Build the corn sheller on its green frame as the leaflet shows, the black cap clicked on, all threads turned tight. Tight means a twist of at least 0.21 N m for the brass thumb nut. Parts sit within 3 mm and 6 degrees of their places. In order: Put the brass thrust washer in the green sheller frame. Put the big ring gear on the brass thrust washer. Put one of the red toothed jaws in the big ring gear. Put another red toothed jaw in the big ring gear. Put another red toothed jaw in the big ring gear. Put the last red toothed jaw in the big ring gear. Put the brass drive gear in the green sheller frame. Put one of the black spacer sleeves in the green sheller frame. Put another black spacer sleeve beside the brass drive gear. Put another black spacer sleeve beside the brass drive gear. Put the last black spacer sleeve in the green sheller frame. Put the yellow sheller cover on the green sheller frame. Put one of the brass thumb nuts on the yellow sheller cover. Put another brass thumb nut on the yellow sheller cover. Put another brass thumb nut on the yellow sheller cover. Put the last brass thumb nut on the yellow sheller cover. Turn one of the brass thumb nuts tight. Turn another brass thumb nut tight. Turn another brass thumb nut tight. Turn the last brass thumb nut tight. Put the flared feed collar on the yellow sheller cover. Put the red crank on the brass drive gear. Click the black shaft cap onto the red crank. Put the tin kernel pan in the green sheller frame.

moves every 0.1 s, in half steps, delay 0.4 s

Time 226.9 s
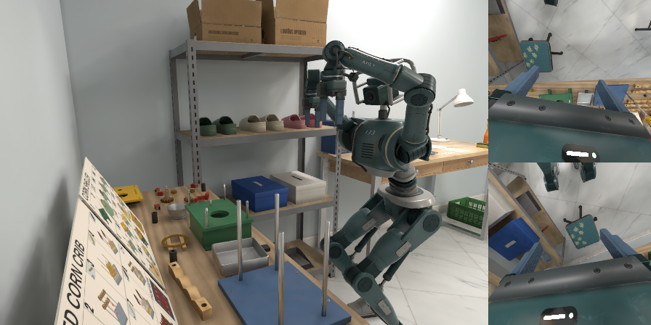C513 R576542605501600500515500401110e593501676 L569528505500600500515500401110e638503502

hold
R500496500 L500496500
R500484500e500484500 L500484500e500484500
R500470500e500468500 L500470500e501468498
R500458500e500458500 L500458500e500458500
R500450500e501458498 L500450500e498456503
R500450500e501458498 L500450500e498456503
R500454500e501458498 L500454500e499458502
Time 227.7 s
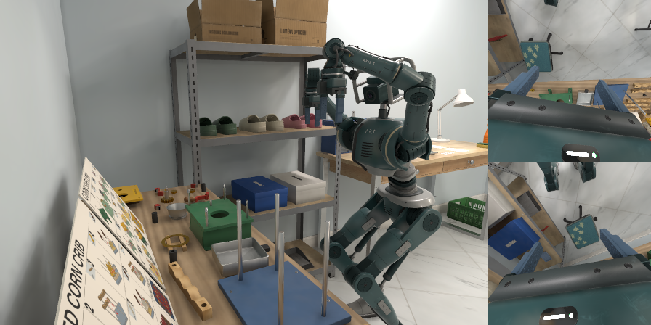C513 R576539605501600500515500401110e593500676 L569525505500600500515500401110e638501502

R500460500e500460500 L500460500e500460500
R500462500e500460500 L500462500e500460500
R500464500e500462500 L500464500e501462498
R500462500e500460500 L500462500e500462500
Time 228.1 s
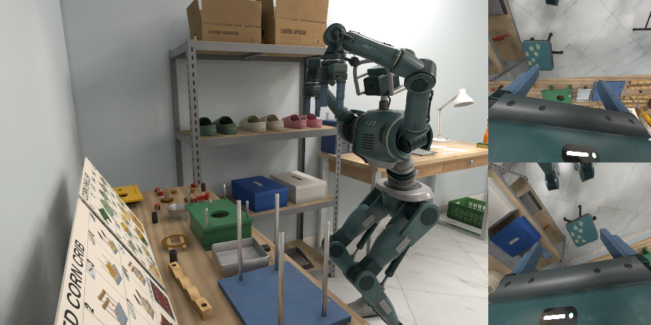C513 R576528605501600500515500401110e594490676 L569514505500600500515500401110e638492502

R500460500e500460500 L500460500e500460500
R500460500e500460500 L500460500e500460500
R500466500e499462502 L500466500e502462497
R500478500e498466503 L500478500e504468493
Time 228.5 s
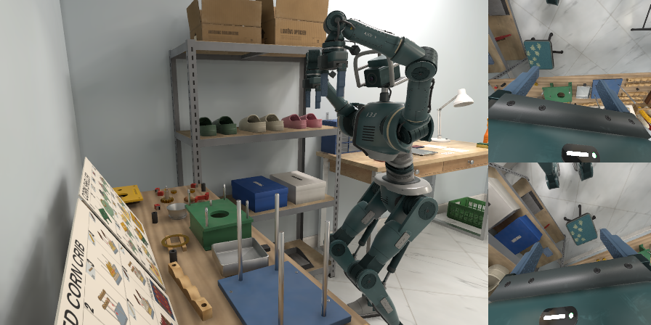C513 R576520605501600500515500401110e594481676 L569506505500600500515500401110e638483502

hold
hold
hold
hold
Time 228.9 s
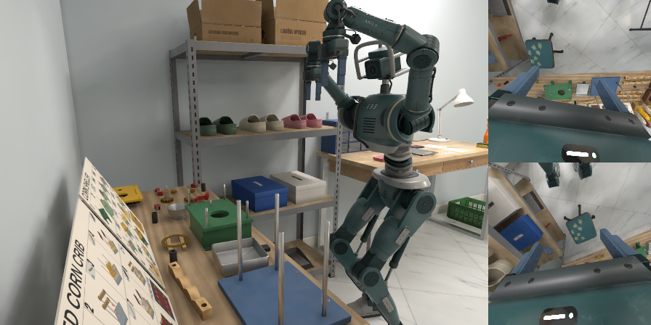C513 R576512605501600500515500401110e594473676 L569498505500600500515500401110e638474502

hold
hold
L501498498
L503498495501500503500
L503494490501500505500
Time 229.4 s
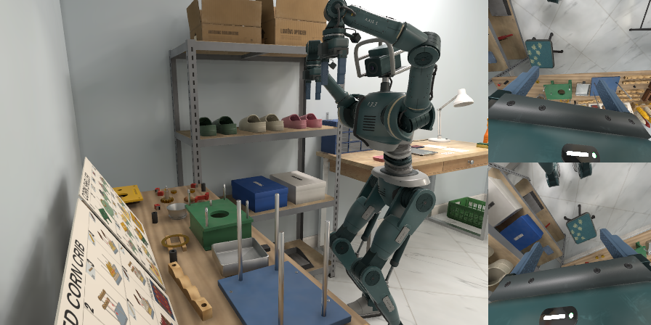C513 R576511605501600500515500401110e593471676 L569497505500600500515500401110e638472501

L506492485500500507500
L510490480501502510500
L513490478502502513500
L515486474501502514500e537504485
L516486470501502517500e540506484
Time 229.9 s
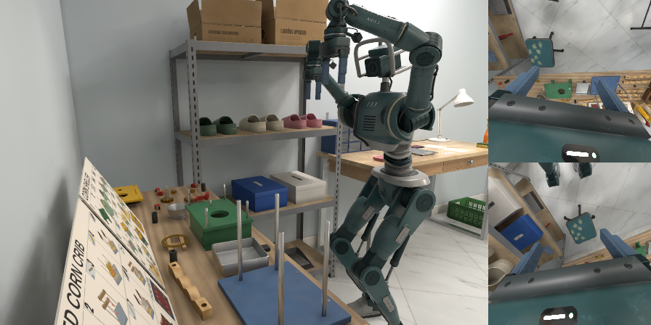C513 R576511605501600500515500401110e593470676 L570497504498600500515501401110e639473501

L517486468502504520500e543512479
L519486465501506522500e546518474
L522486462502504524500e549522473
L522486462502506524500e549528473
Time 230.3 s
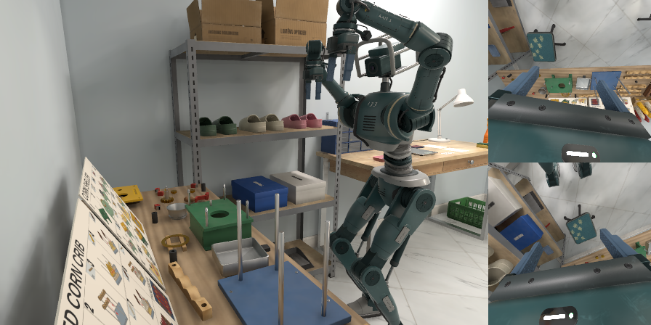C513 R576511605501600500515500401110e593470676 L572494499489599501514503401110e646474497

L521486464501508526500e548534470
L520488463500508531500e551540470
L520490466501510533500e551550470
L519490467500510535500e544556468
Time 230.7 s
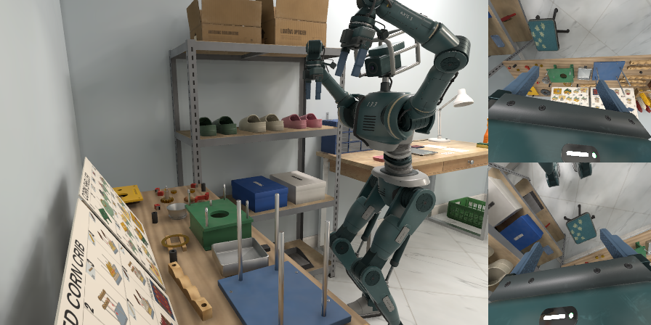C513 R576511605501600500515500401110e593471676 L576491491472596503510506401110e656478492

L514488473497512536500e539560470
L509488477498514538500e529564471
L506488482497516540500e524574472
L501486491496516542500e515578474
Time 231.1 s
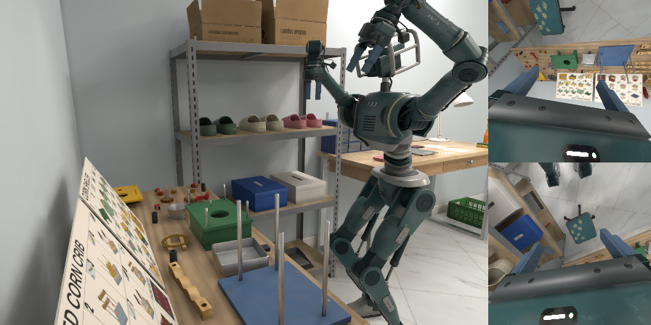C513 R576511605501600500515500401110e593471676 L581488483452587507502508400110e667487485

L497480501494518545500e503580476
L492472509493520547500e493582480
L489466519491520550500e476580481
L487458530488520551500e466578487
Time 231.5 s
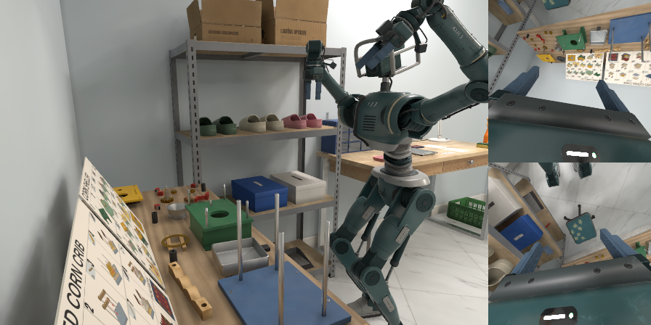C513 R576511605501600500515500401110e593470676 L583486478429570512489505401110e674502479

Re502498501 L484446539486518555500e452572490
L477434542488514560500e439566494
L465420544487506565500e424554499
L450412533488496567500e421542504
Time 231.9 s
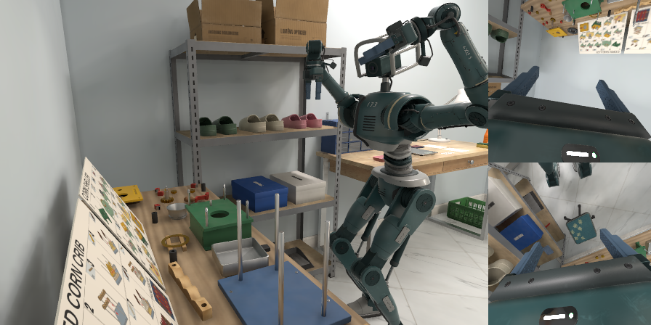C513 R576511605501600500515500401110e594471676 L582480480411541520475493403110e672520474

L442410524492486565500e429526506
L442422515493482559500e447512508
L450434514492482553500e461506507
L458446524488484551500e466502506
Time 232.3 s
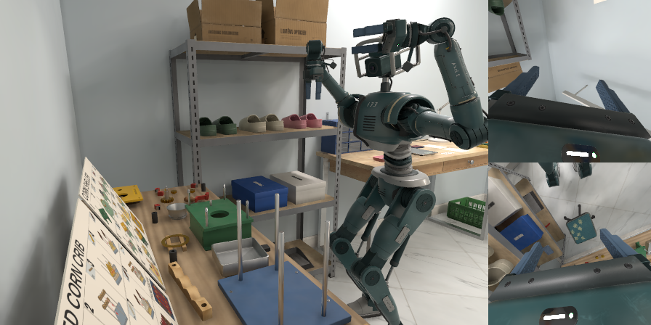C513 R576511605501600500515500401110e594470676 L577466488404502527474471408110e660534473

L466458538482488550500e468502507
L476468556476492548500e476500505
L485480577471498548500e475496506
L492496600465504547500e473496507
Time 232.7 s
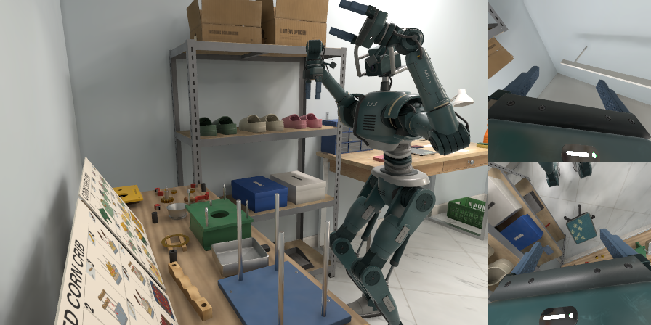C513 R576511605501600500515500401110e594470677 L565448493410461518500458409110e647537474

L497512619457510544500e473494507
L502532638448514544500e466492510
L506548643446518540500e469488509
L505572647440520534500e468484511
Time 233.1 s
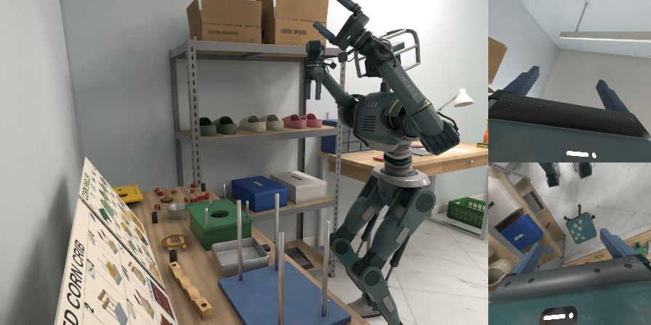C513 R576511605501600500515500401110e594470676 L559441506429433523524447419110e640537475

L504592642436520529500e464480514
L502610634434520526500
L502624622433522523500
L504636611430522519500
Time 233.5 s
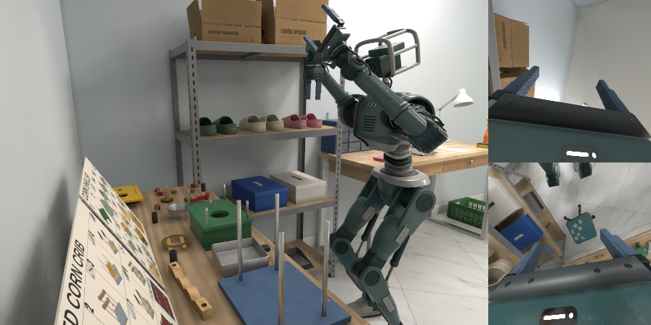C513 R576511605501600500515500401110e594470676 L559447535456429555536430438110e633535478

L503646593430522516500
L505652573429522514500
L505654554427520513500
L506648536427520513500e471460522
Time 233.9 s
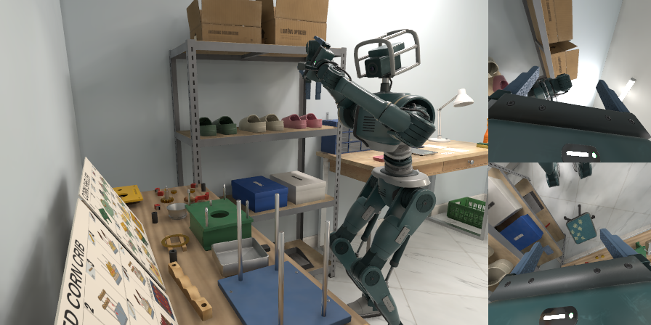C513 R576511605501600500515500401110e594471676 L560470565481458589545416470110e625531481

L506640517430520512500e472458523
L503628502431518510500e474460524
L501616487431516510500e475458527
L496598475435516512500e480456525
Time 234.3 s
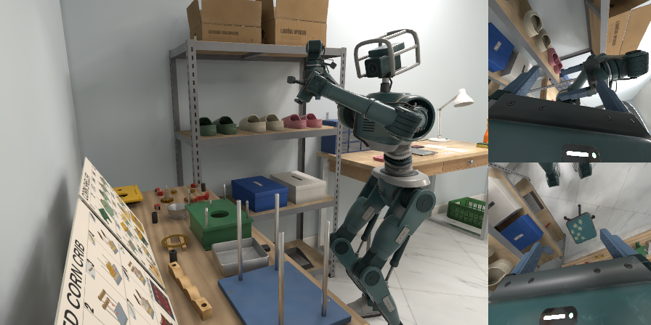C513 R576511605501600500515500401110e594471676 L561499581497502600551414503110e618525485

L493584465436514513500e481454528
L490566459442512512500e483456529
L488550453444510511500e487454530
L486538452449508512500e490456529
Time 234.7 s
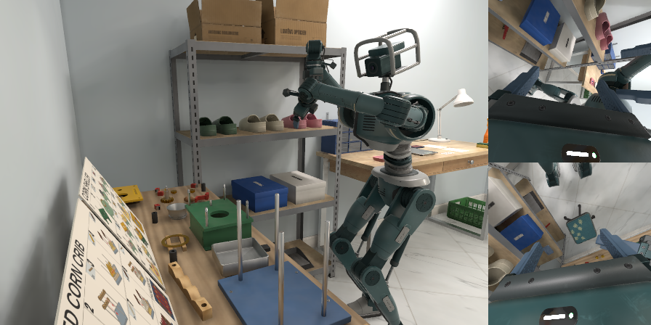C513 R576511605501600500515500401110e594470676 L563532583510558581562433540110e612516490

L485526454453508512500
L485518454457506509500
L485510459463504508500
L486504464470502508500e499472518
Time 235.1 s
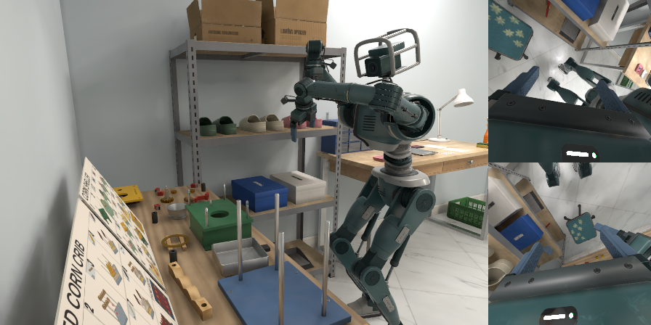C513 R576511605501600500515500401110e594470676 L561547574509588546572462558110e609507497

L490500471477502507500e501474514
L493498477482502503500
L495498485487502502500
L497500493
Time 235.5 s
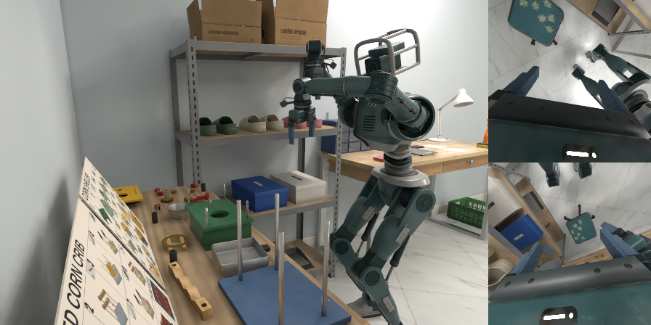C513 R576511605501600500515500401110e594470676 L557551564504599515577487563110e607500502

L499500497
hold
hold
hold
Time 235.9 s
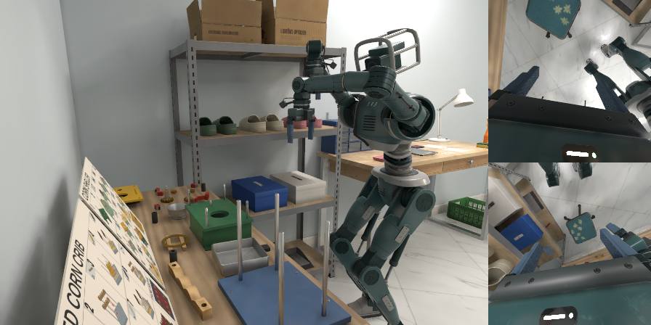C513 R576511605501600500515500401110e594470676 L555551559500600501578499563110e607496504

B500502502
B499506505
B498512510
B497518514
B496522518
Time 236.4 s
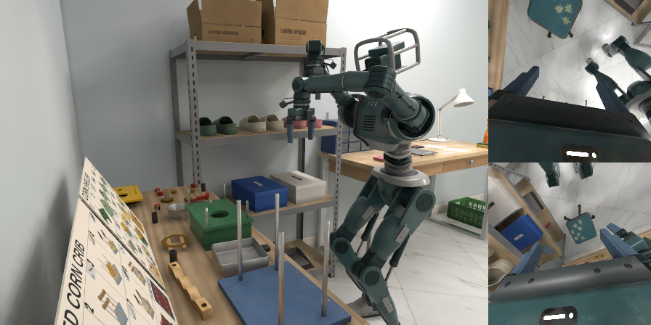C513 R576511605501600500515500401110e594470676 L555551559500600500578500562110e607496504

L501500498 B496527522
B495530526
B495533528
B494535529
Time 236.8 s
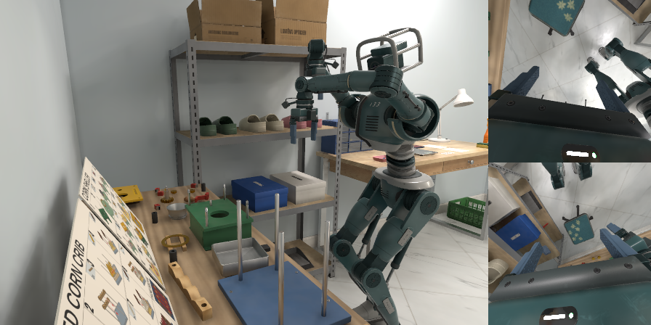C513 R578511598501600500518500402110e593470670 L558551552500600500576500565110e611496498

B494535529
B494535530
B494534529
B494532527
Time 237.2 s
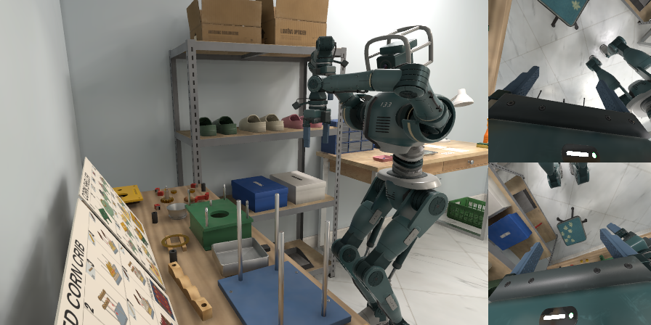C513 R583511579501600500525500403110e593470652 L567551531500600500571500570110e624496482

B495530525
B496526522
B497522518
B497517514
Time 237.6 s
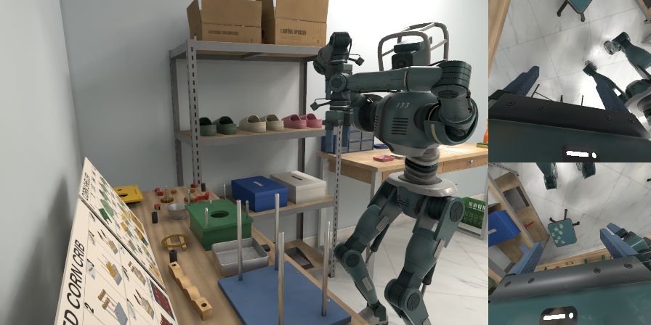C513 R591511557501600500534500406110e595470631 L580551508500600501565499576110e641496464

B498512510
B499506505
B502502501
B506501500
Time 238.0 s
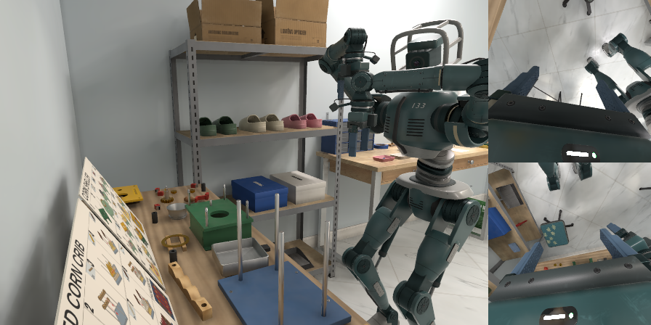C513 R599511540500600501540500408110e597470614 L591551491500600501559499581110e655496452

B513504500
B521507500
B528510500
B534512501
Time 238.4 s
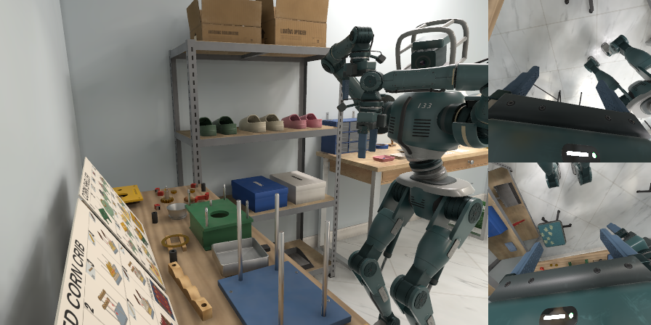C513 R601511536500600501542500409110e598470610 L594551486500600501558500582110e659496448

B539514501
B545515501
B550517500
B555518500
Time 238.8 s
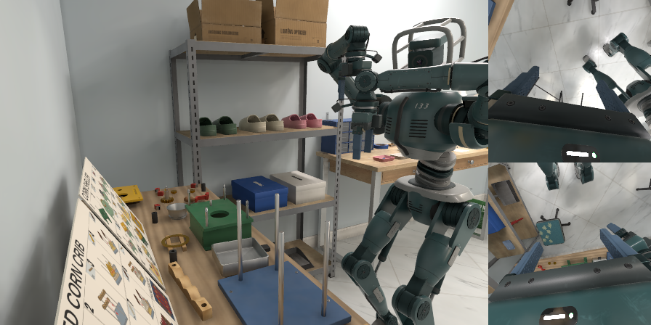C513 R594511530500600500542500409110e591470604 L587551480500600500558500582110e652496442

B559520501
B561521501
B564522501
B566522500
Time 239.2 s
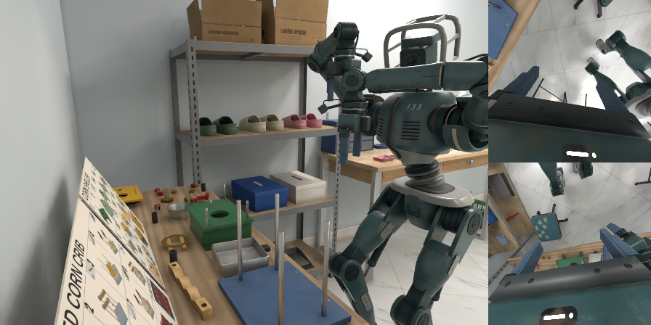C513 R580511516500600500542500409110e577470590 L573551466500600500558500582110e638496428

B567522500
B567523501
B566523501
B565522501
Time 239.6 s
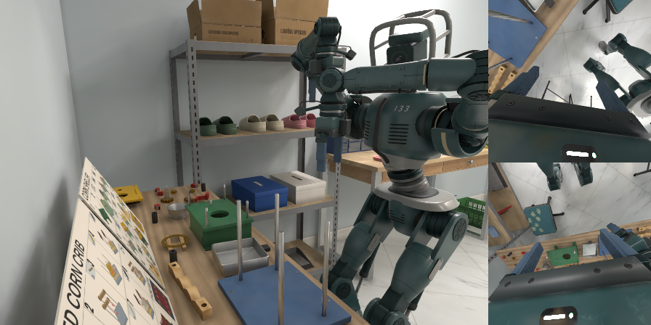C513 R559511496500600500542500409110e556470570 L553551446500600500557500582110e617496408

B564521501
B561520501
B557519500
B553518500
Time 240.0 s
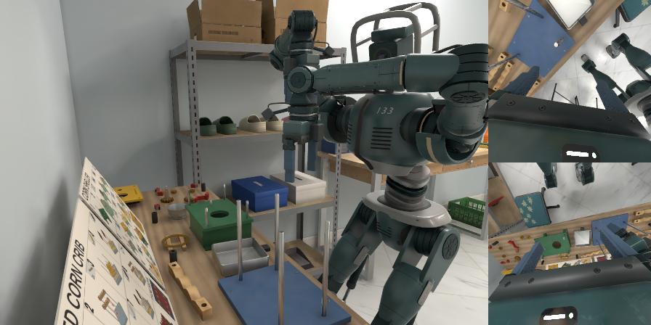C513 R537511474501600500542500409110e533470548 L530551424500600501557499582110e595496387

B550517501
B545515501
B539513500
B532511500
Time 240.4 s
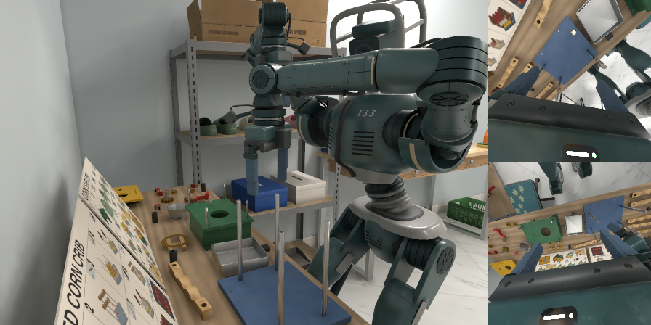C513 R516511454501600501543500410110e513470528 L509551404500600501557499582110e575496367

B526509500
B519507500
B512504500
B505502500
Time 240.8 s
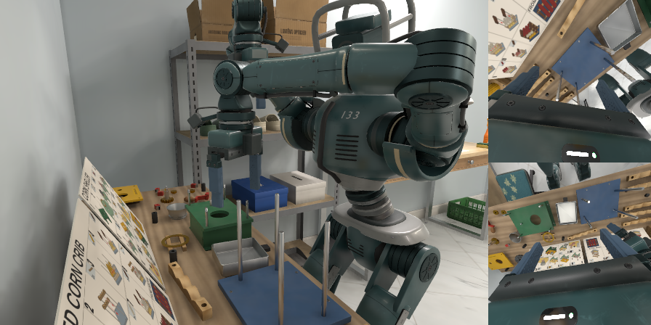C513 R501511439501600501543500410110e497470513 L494551389500600501557499582110e560496352

hold
hold
hold
hold
